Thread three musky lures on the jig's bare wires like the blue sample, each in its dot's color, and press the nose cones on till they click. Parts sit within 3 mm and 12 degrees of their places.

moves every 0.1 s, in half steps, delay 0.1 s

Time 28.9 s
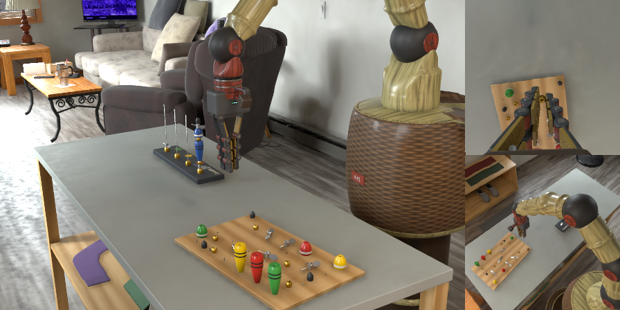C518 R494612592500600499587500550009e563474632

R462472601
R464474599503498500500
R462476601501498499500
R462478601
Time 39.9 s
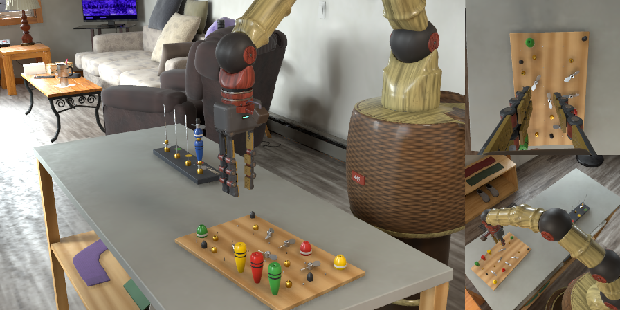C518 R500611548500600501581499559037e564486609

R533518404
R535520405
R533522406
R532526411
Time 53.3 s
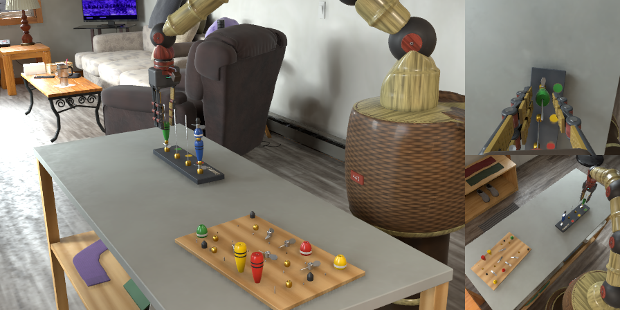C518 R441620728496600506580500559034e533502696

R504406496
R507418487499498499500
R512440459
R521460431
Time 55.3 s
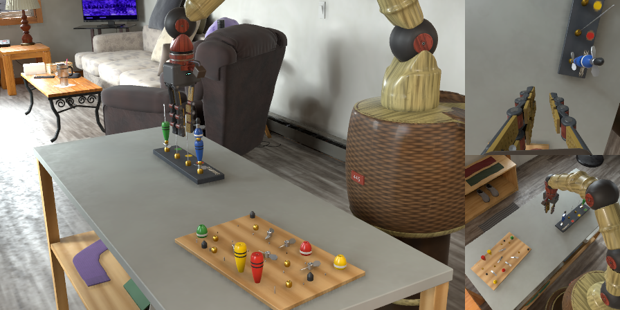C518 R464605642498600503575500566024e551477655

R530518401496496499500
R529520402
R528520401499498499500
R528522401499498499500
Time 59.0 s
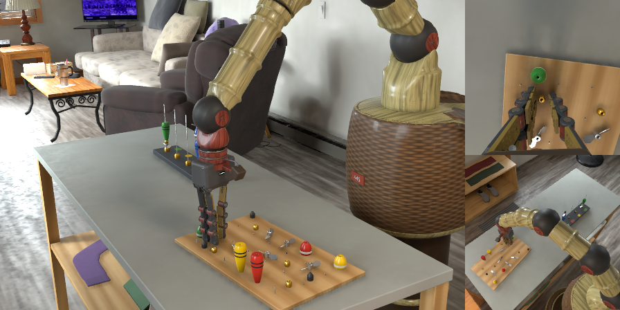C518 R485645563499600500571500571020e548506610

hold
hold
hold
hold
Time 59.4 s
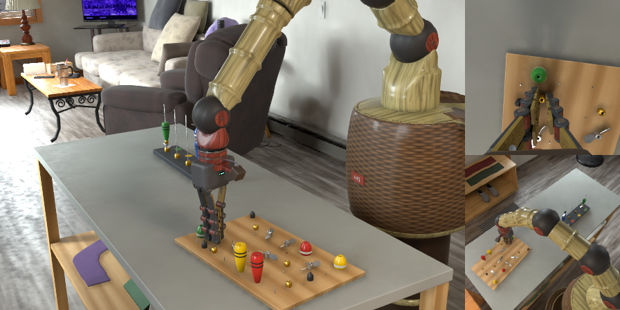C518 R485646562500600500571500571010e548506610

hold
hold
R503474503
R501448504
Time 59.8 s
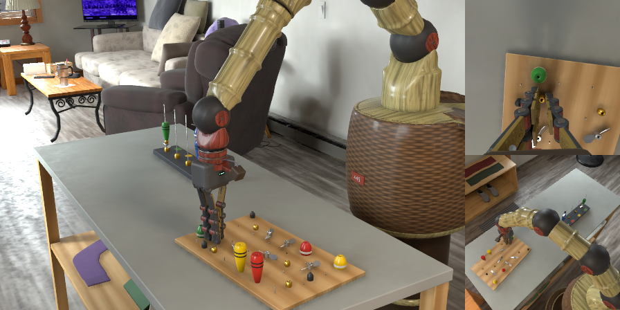C518 R485645563500600500571500571009e548506610

R499420510
R496406521500502497500
R490400535
R488406550501502499500
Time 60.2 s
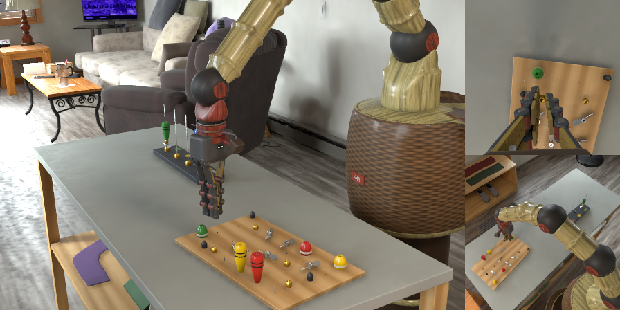C518 R484628565500600500571500570009e551496614

R483414565500502500500
R479424575500504500500
R477436586
R477446592501502499500
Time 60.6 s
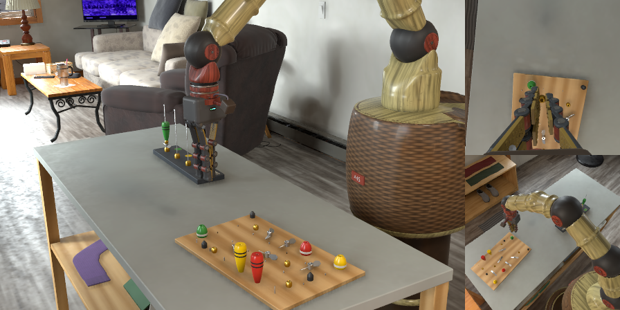C518 R480611579499600499573501569009e555484624

R475454596501502499500
R475460599
R475468602503502500500
R474472603503504500500
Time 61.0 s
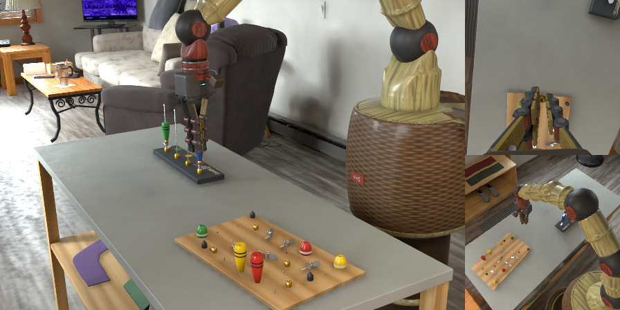C518 R475602600500600499573501568009e556477636

R474478603
R474482603500502500500
R474486606500502500500
R474486606
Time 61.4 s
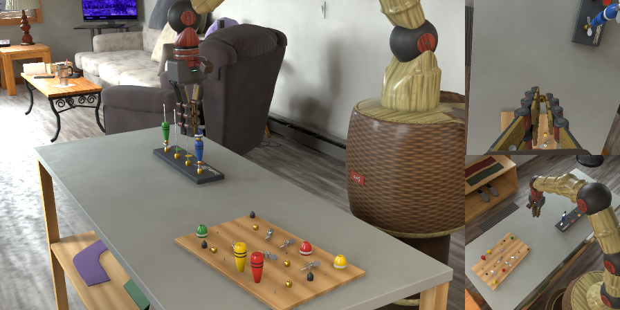C518 R469598622500600499575500566009e555474646

R474488603501502501500
R474492603501504501500
R474494603
R474496603503502500500
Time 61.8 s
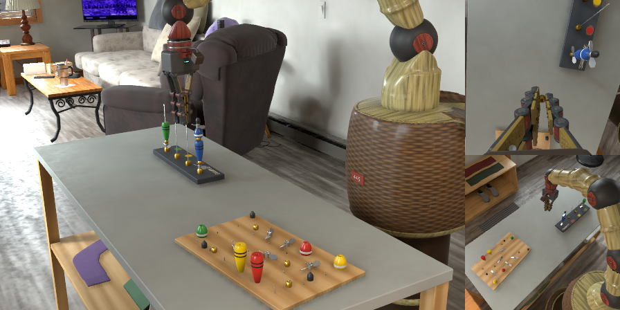C518 R463597645500600499576501565009e553474656

R474496603503502500500
R474496603
R474494603501502501500
R475496602501504501500
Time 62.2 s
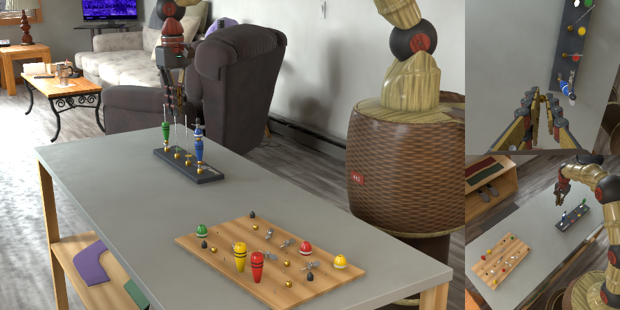C518 R456597667500600500577500564009e549476666

R477498601
R477498601501502501500
R474496601501502501500
R475496599501504501500
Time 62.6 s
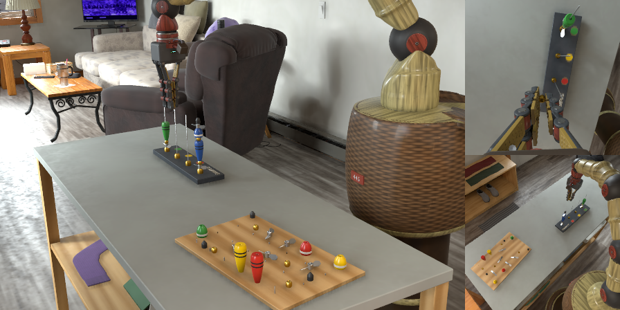C518 R450597690500600499578500562009e545481677

R477498601
R477500601501502501500
R477500598
R478502591501502501500
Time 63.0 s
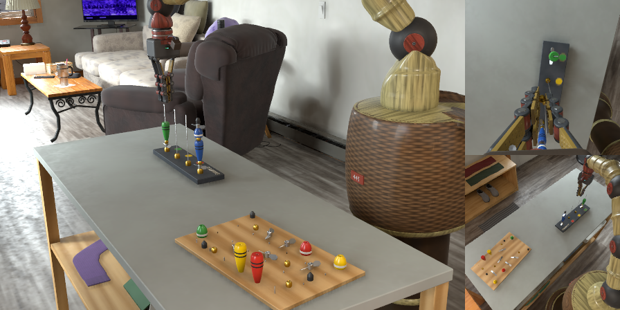C518 R444597712500600499579500561009e540487688

R481502576
R488504561503502500500
R492504540
R497504523
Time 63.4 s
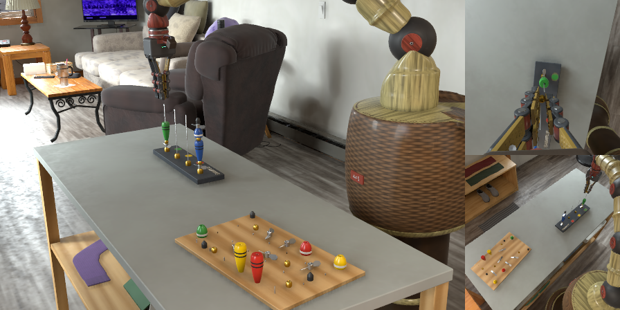C518 R440599728500600500580500560009e536496696

R501502510
hold
hold
hold
hold
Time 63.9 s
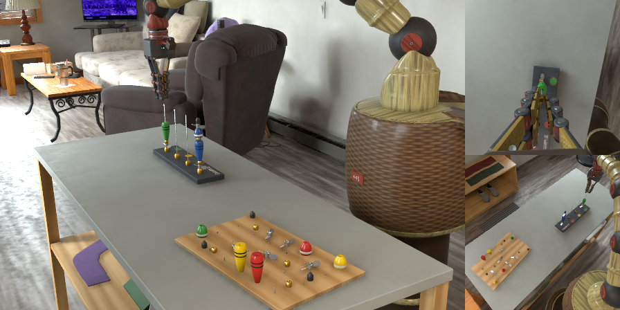C518 R440600730500600500580500560009e535498698

hold
R504496496
hold
R504496496
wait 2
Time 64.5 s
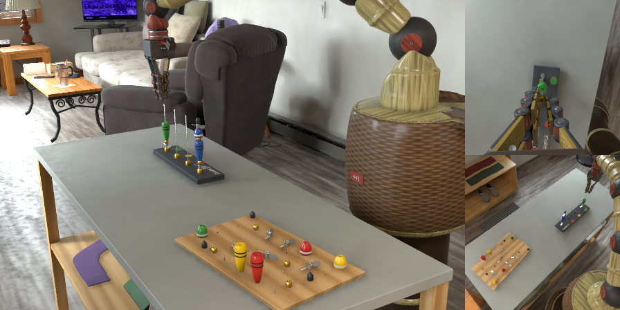C518 R440600730500600500580500560009e535498698

hold
R506500497
R507504493
R508504491
R507504493
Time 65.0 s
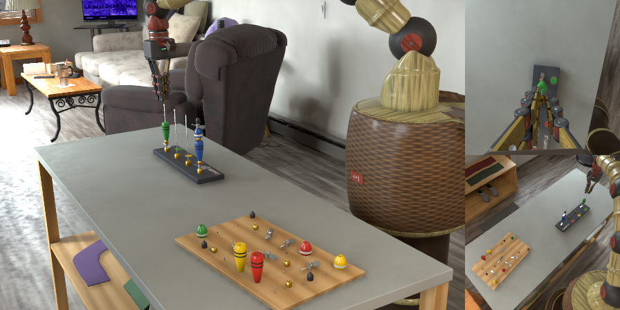C518 R440601729500600500580500560009e535497697

R506504494
R504506499
R503508500
R503508500
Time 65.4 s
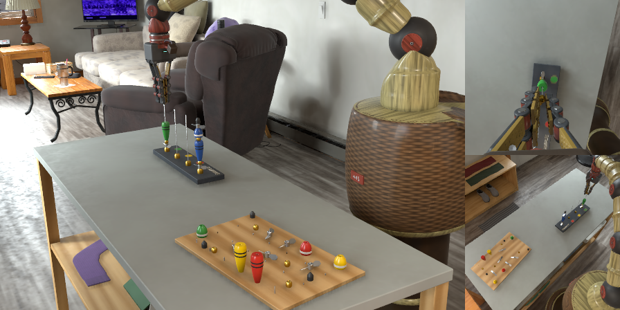C518 R441603728500600500580500560009e535497697

R504506499
hold
hold
hold
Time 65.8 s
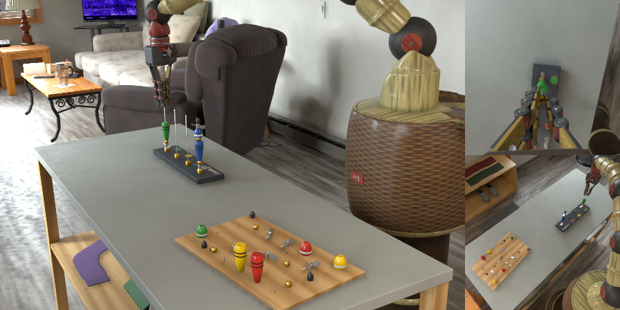C518 R441605728500600500580500560009e534498697

hold
R501514499
R501532499
R504546499
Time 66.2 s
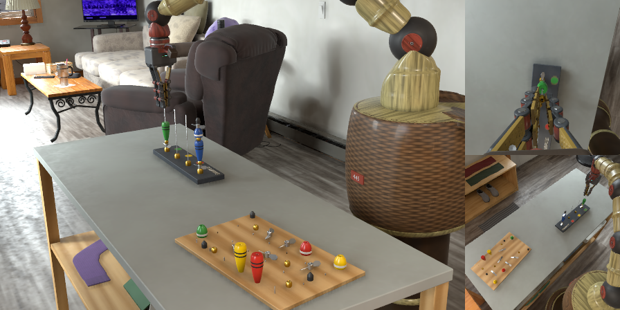C518 R441607728500600500580500560009e534499697

R504546499
R504538499
R504524499499500501512
R504510499
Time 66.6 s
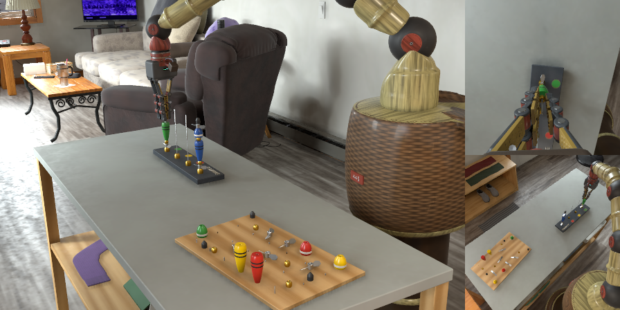C518 R441617728500600500580500560009e532504698

hold
hold
hold
R501496499
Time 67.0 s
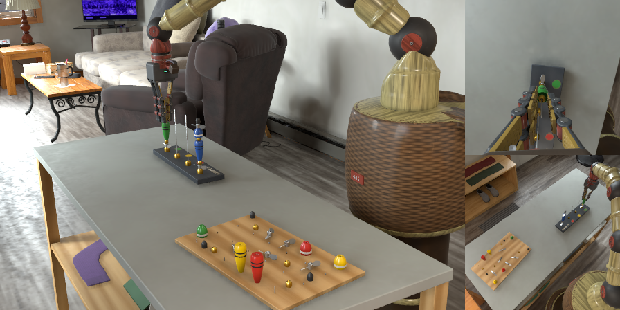C518 R441618728500600500580500560020e532504698

hold
hold
hold
R504472499
R504446499500500500516
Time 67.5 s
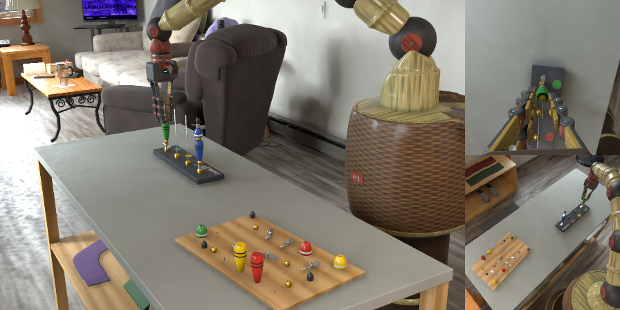C518 R441618728500600500580500560021e532505698

R501424499
R504420496
R508432477500502500500
R514452452
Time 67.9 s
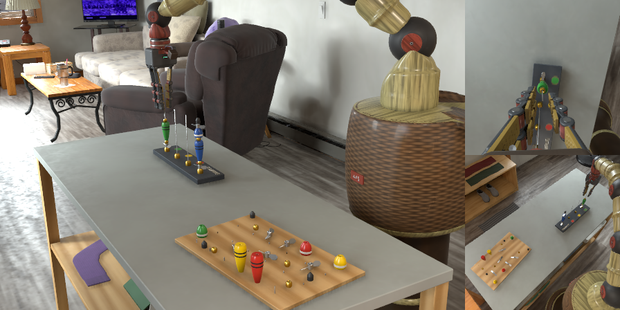C518 R441605728500600500580500560022e535498697

R519474424501504499500
R522488404501506499500
R526500394500506500500
R526506394500506500500
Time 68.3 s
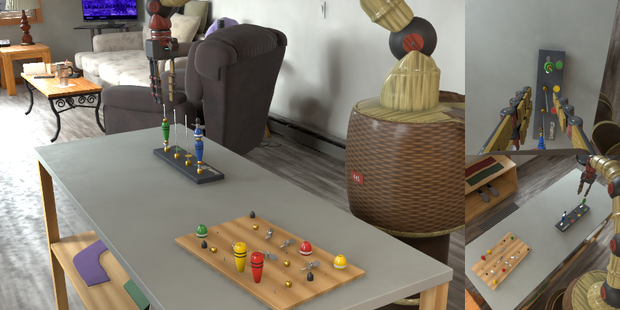C518 R444599713500600500582500557037e539490689

R528510395499506499500
R528512395497506500500
R528516395499506501500
R528516395500504500500
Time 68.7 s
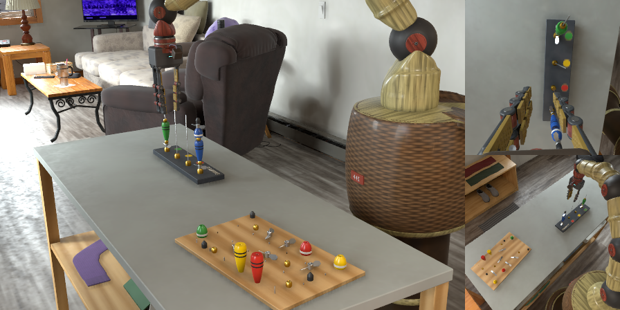C518 R449601690500600500585500553037e542484678

R526518394499504499500
R525518395499506499500
R526522397499506499500
R526522397499506501500
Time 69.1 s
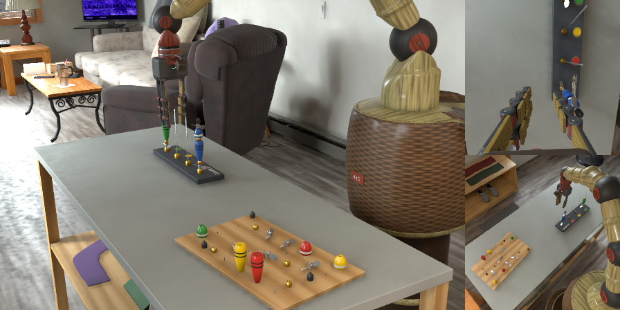C518 R454606667500600501587499550037e544482667

R526520397499506501500
R526520397499506501500
R526522397
R526524397499504499500
